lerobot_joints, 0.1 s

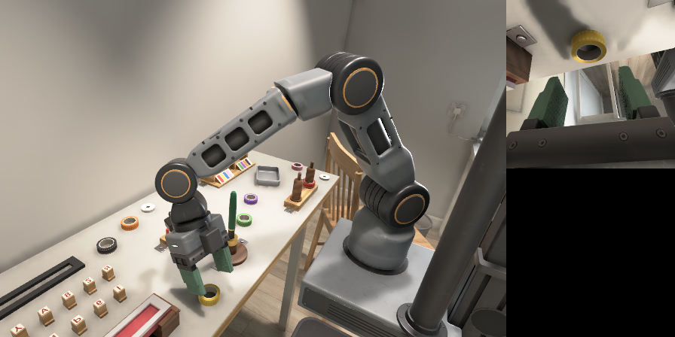R joints -48 29 97 21 70 44, 303 363 62, -42 5 -91, -12 -99 0, 62. Torso joints 434. Base. Camera 46 704 494, 43 -79 -44, -86 -51 7
{"j1.pos": -47.7, "j2.pos": 29.4, "j3.pos": 96.9, "j4.pos": 21.5, "j5.pos": 70.1, "j6.pos": 44.3, "grip.pos": 66, "t1.pos": 434.2, "forward.pos": 0.0, "left.pos": 0.0, "turn_left.pos": 0.0}

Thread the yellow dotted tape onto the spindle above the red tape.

{"j1.pos": -47.6, "j2.pos": 29.6, "j3.pos": 97.0, "j4.pos": 21.5, "j5.pos": 69.6, "j6.pos": 44.2, "grip.pos": 66, "t1.pos": 434.2, "forward.pos": 0.0, "left.pos": 0.0, "turn_left.pos": 0.0}
